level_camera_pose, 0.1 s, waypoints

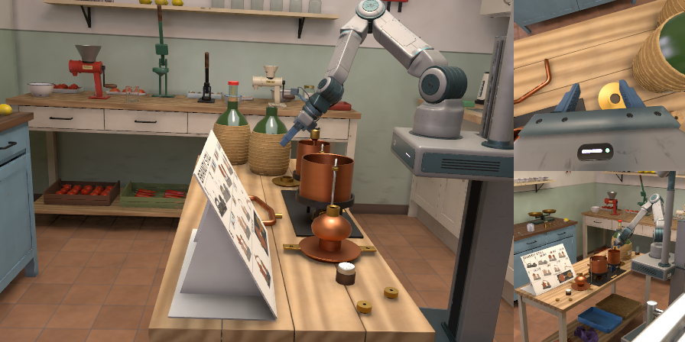R 111 308 1625, -61 79 10, 15 0 99, 70. Base. Camera 1231, 1 25 97, 100 -5 0
R528577656439579510515500599070 B500500500

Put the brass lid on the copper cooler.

R533589663438579500500500600070
